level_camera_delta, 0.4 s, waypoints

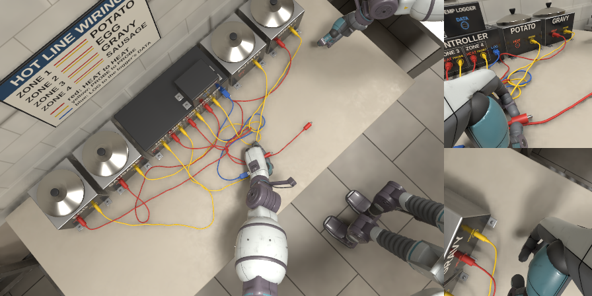R 328 1172 578, -74 45 -50, 28 88 38, 14, tips 24 34 133, 26 83 135, 9 54 93. L 135 1261 192, 32 91 26, 52 6 -85, 1, tips 25 -41 131, 27 -70 134, 9 -55 80. Base. Camera 1260, -2 98 17, 100 2 0

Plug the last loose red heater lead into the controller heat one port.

R500499500501501501501t500500500i500501500m500500500 L500480500500501500499t501483494i503515492m500499499 B500501500
